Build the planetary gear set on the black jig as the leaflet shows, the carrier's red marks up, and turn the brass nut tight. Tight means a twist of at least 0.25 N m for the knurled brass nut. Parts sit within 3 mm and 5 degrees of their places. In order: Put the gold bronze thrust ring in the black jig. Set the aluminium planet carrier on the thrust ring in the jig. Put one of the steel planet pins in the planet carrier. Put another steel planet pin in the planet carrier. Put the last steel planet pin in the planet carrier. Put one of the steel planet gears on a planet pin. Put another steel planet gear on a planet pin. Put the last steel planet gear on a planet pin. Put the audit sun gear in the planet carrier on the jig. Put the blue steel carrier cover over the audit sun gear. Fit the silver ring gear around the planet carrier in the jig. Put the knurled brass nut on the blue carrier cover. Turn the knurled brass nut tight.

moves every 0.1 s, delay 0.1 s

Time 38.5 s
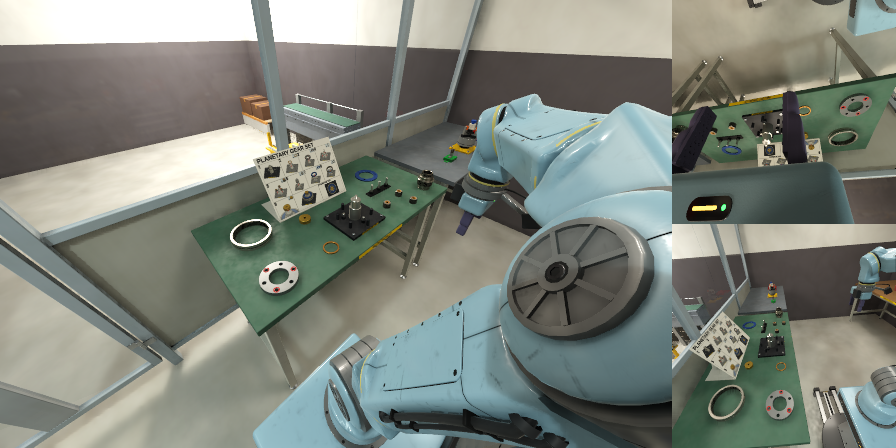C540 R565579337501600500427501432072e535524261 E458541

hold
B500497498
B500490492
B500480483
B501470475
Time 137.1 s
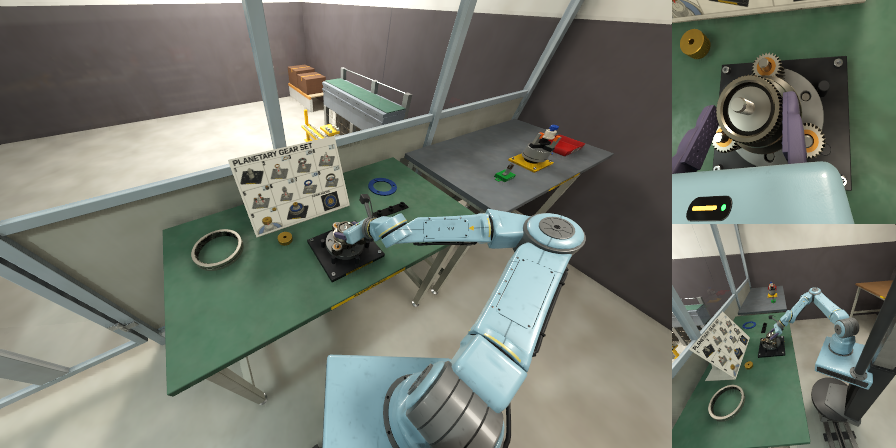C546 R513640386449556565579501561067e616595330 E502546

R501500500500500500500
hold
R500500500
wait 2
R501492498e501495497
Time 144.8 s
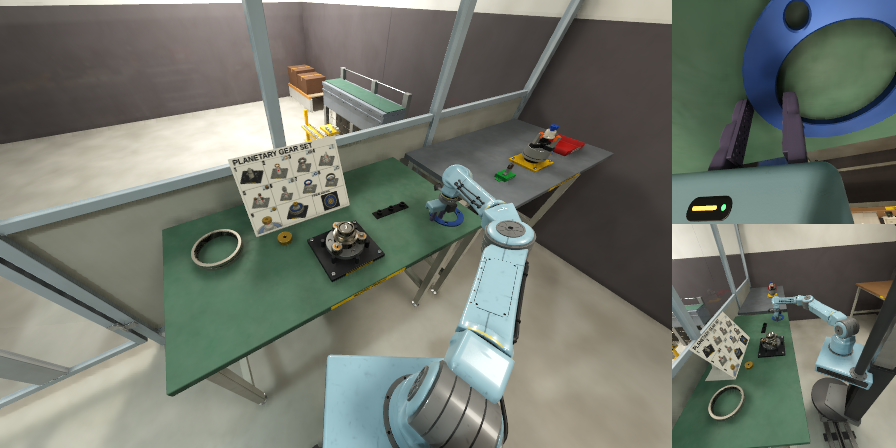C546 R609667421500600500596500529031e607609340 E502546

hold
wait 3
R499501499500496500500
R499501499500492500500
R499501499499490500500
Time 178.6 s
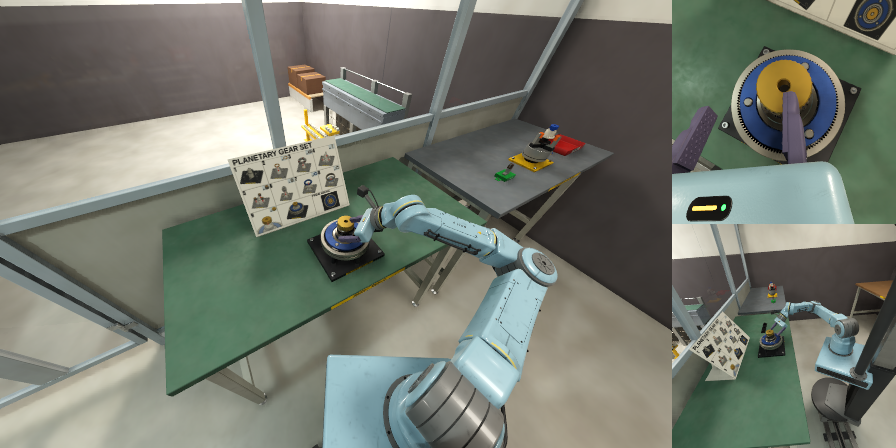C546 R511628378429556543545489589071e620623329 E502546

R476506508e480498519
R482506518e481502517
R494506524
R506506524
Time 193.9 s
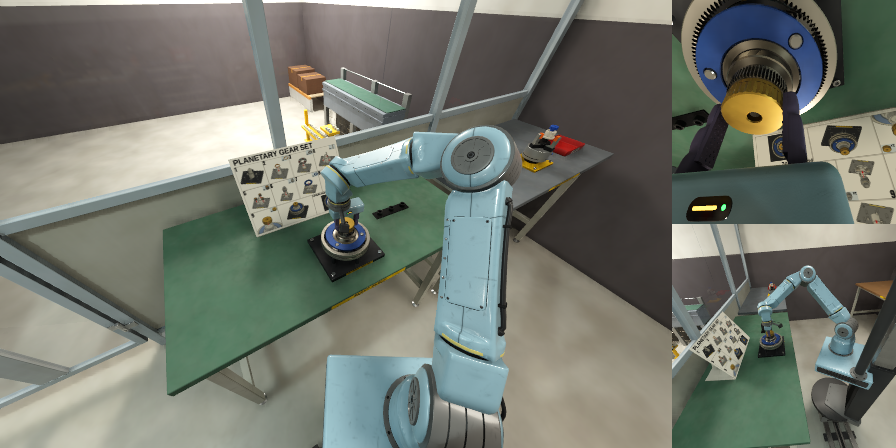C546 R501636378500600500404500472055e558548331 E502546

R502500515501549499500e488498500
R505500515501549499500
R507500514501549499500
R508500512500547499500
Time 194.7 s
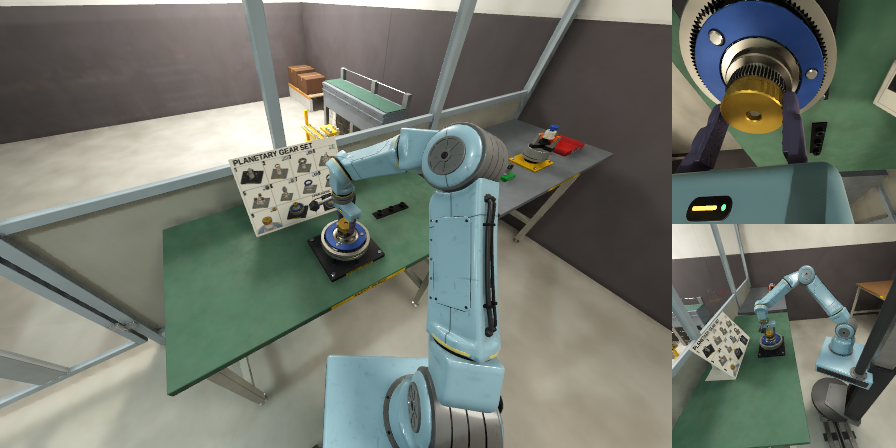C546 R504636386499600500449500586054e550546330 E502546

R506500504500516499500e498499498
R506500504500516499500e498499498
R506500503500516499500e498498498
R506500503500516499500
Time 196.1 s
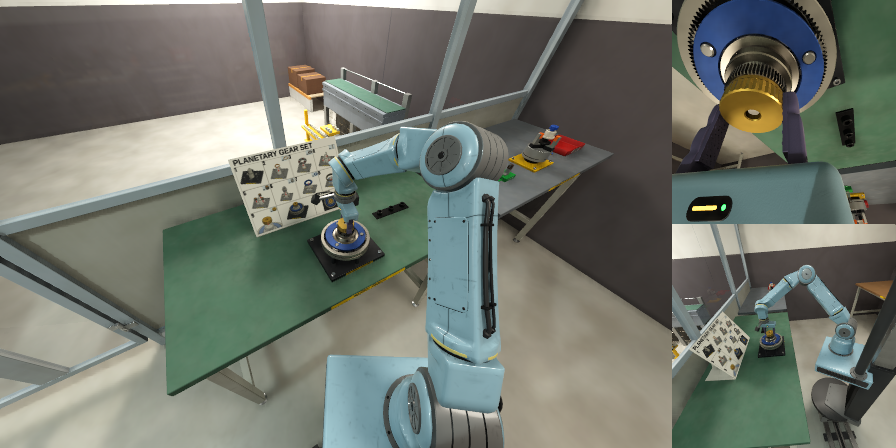C546 R506636387500600500474500596054e549545329 E502546

hold
R500500501500500500500
hold
hold
hold
R500500500
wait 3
R500500500500500500518
hold
hold
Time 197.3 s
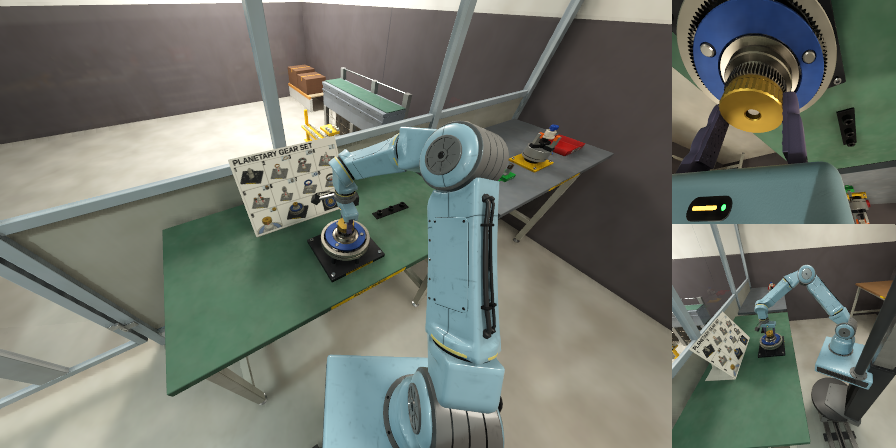C546 R506636387500600500474500596055e549545329 E502546

hold
R500499500
R500494503500503500500
R500487505
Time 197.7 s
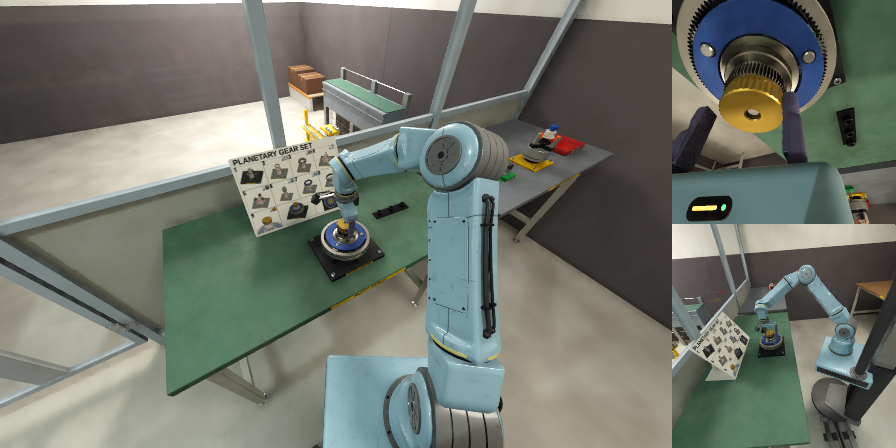C546 R506636387500600500474500596072e549545329 E502546

R502480499
R504474490
R507472478
R510474469
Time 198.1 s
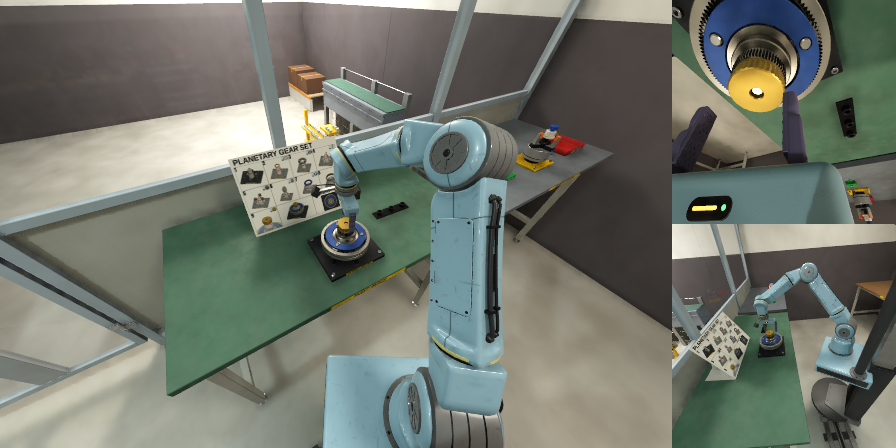C546 R507627386500600500476500597072e549541325 E502546

R510477468
R509481473
R506487481499501500500
R504491486e504493487
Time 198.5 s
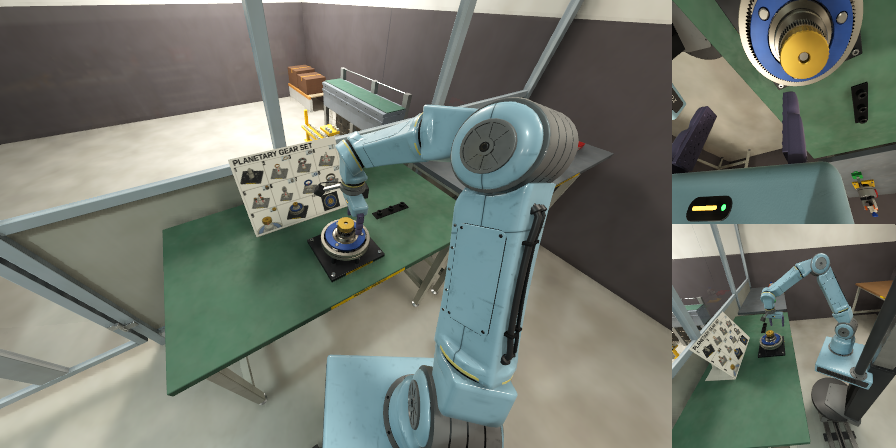C546 R511617373500600500476499597072e551531311 E502546

R503495493
hold
hold
hold
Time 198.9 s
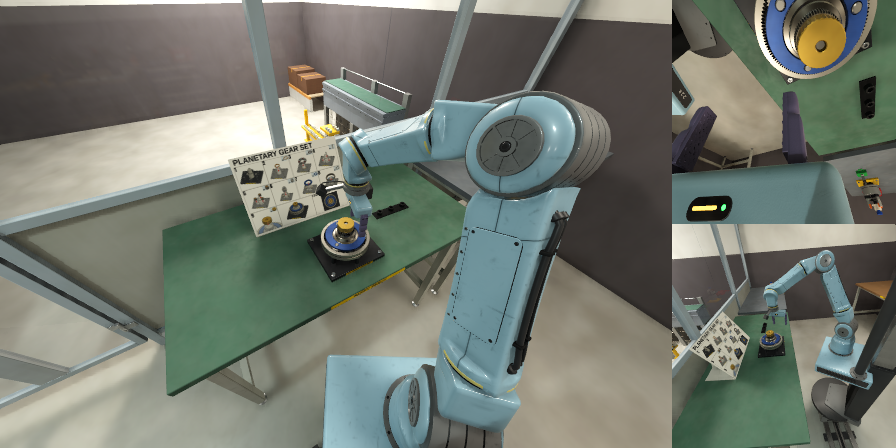C546 R512615370500600500477500597072e552529307 E502546

hold
hold
hold
hold
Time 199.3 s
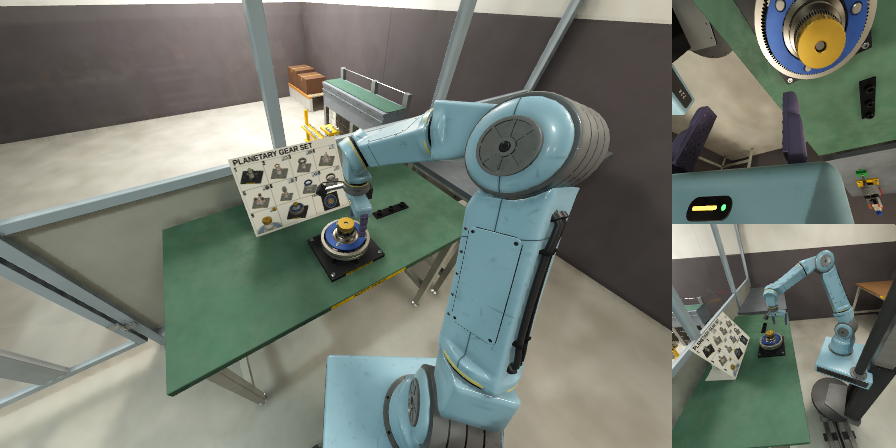C546 R512615370500600500477500597072e552529307 E502546

hold
hold
hold
hold
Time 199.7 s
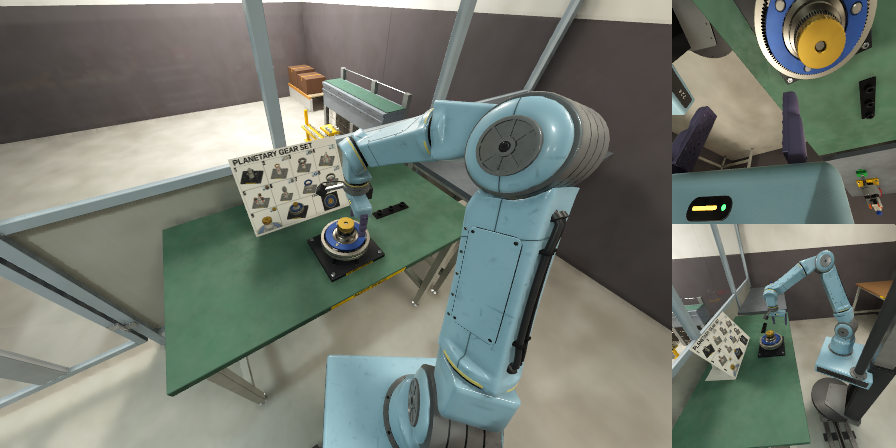C546 R512615370500600500477500597072e552529307 E502546

done
